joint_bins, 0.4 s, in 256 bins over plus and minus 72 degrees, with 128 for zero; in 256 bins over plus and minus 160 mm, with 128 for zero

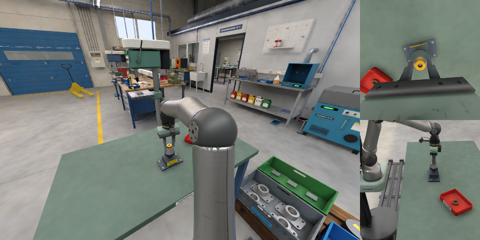R joints 37 18 26 92 -9 72 0, 520 -137 128, 0 0 -100, 15 99 0, 37. Torso joints 406. Camera 11 102 568, 76 -46 -45, -52 -85 0

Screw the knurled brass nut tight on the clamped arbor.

141 131 145 128 122 129 50 85 128
